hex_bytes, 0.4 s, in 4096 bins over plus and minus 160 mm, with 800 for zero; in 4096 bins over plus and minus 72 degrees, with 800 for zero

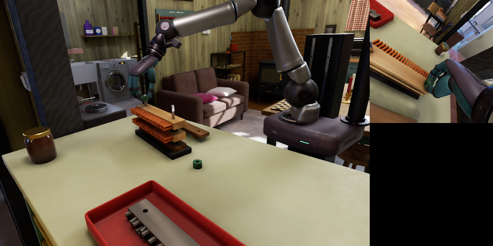R -147 194 794, 0 100 0, -81 0 -59, 17, tips 15 32 124, 20 64 125, 4 63 125, -12 58 122, -27 60 109. Base. Camera 1294, -1 35 94, 100 4 0

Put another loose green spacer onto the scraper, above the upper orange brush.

8037FD847800800800F887F77D9806800800800800800800800800800800800800800800800
